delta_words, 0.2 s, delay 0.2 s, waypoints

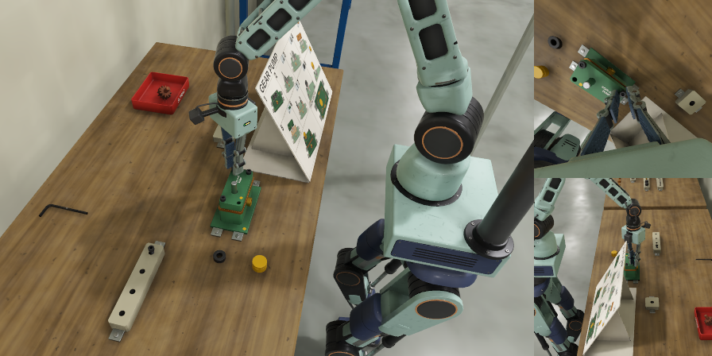R -54 720 734, -1 100 0, -65 -1 76, 19. Base. Camera 822, 3 72 69, 100 -3 0

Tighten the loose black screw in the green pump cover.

R down 1 tipaway 0 close 18 B500500500
